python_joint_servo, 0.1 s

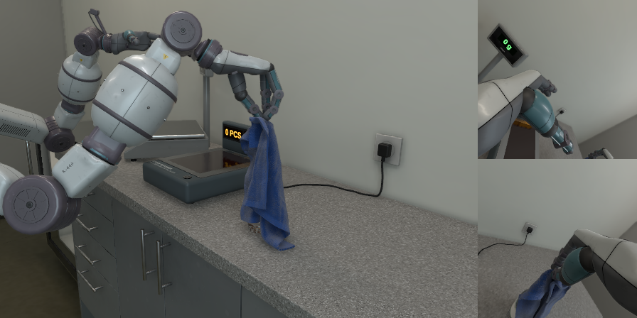R joints 95 24 -11 83 17 -87 13, 968 -368 296, 34 -6 -94, 92 -16 35, 0, tips 23 47 154, 30 64 156, 6 61 152. L joints 83 38 -15 120 -134 66 -74, 777 163 448, 47 -88 -10, -88 -47 0, 119, tips 21 13 152, 30 -130 154, 6 -130 154. Torso joints 399. Camera 644 -1240 446, 28 92 -27, 96 -29 2
right.servo_j([1.649, 0.417, -0.194, 1.444, 0.295, -1.525, 0.226])
right.gripper.move(0.000)
right.move_thumb(0.023, 0.047, 0.154)
right.move_index(0.030, 0.064, 0.156)
right.move_middle(0.006, 0.061, 0.152)
left.servo_j([1.454, 0.666, -0.257, 2.091, -2.341, 1.157, -1.287])
left.gripper.move(0.119)
left.move_thumb(0.021, 0.013, 0.152)
left.move_index(0.030, -0.130, 0.154)
left.move_middle(0.006, -0.130, 0.154)
torso.move(0.399)

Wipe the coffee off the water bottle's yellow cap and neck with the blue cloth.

right.servo_j([1.634, 0.454, -0.173, 1.469, 0.329, -1.537, 0.209])
right.move_thumb(0.026, 0.081, 0.138)
right.move_index(0.028, 0.039, 0.143)
right.move_middle(0.006, 0.057, 0.149)
left.servo_j([1.455, 0.667, -0.257, 2.091, -2.340, 1.157, -1.287])
